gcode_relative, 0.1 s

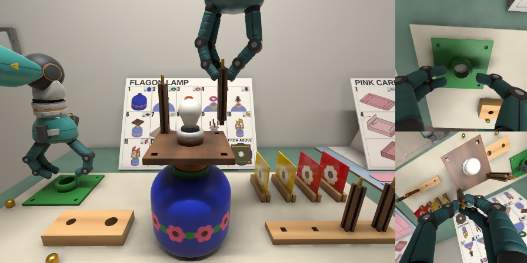R 530 -46 286, -1 8 -100, 40 92 7, 1, tips 0 -10 145, 12 13 147, -12 2 144. L 599 313 49, 0 0 -100, 0 -100 0, 48, tips 0 34 130, 12 -32 131, -12 -32 131. Base. Head 0 17. Camera 199 0 283, 96 0 -30, 0 -100 0

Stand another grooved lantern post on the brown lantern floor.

T1 G91 G1 X0.7 Y1.4 Z-1.8 A0.0 B0.0 C0.0 S0.3
T2 G91 G1 X0.0 Y0.0 Z0.0 A0.0 B0.0 C0.0 S48.5
